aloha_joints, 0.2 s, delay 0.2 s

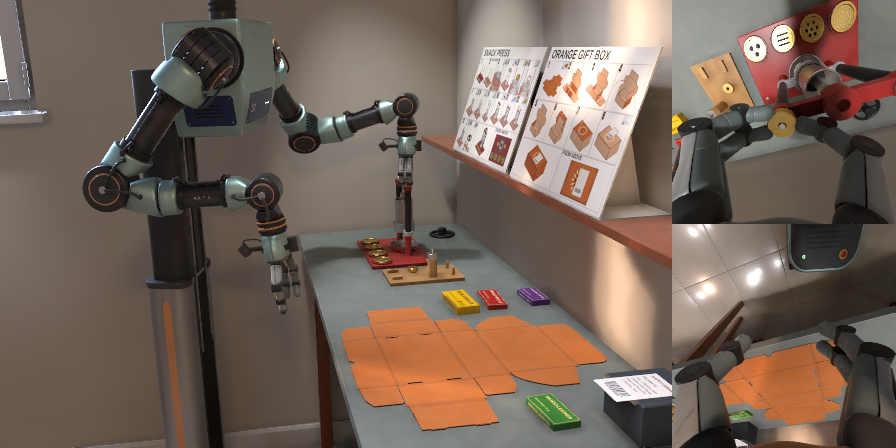R joints -45 6 137 4 -84 -85, 215 -249 128, 14 0 -99, 0 100 0, 74, tips 0 -46 145, 12 45 147, -12 45 147. L joints 11 40 99 42 -108 -89, 453 433 232, 0 0 -100, 10 100 0, 20, tips 0 19 129, 12 -18 130, -12 -18 130. Torso joints 937. Base. Camera 513 -1608 645, -13 96 -25, 99 13 -4
[0.188, 0.706, 1.732, 0.731, -1.882, -1.559, 0.16, 0.000, 0.019, 0.129, 0.012, -0.018, 0.130, -0.012, -0.018, 0.130, -0.781, 0.111, 2.390, 0.070, -1.466, -1.488, 0.59, 0.000, -0.046, 0.145, 0.012, 0.045, 0.147, -0.012, 0.045, 0.147, 0.937, 0.000, 0.000, 0.000]

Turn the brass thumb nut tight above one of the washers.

[0.190, 0.704, 1.731, 0.729, -1.884, -1.566, 0.23, 0.000, 0.024, 0.129, 0.012, -0.022, 0.130, -0.012, -0.023, 0.130, -0.782, 0.111, 2.390, 0.070, -1.466, -1.488, 0.59, 0.000, -0.046, 0.145, 0.012, 0.045, 0.147, -0.012, 0.045, 0.147, 0.937, 0.000, 0.000, 0.000]
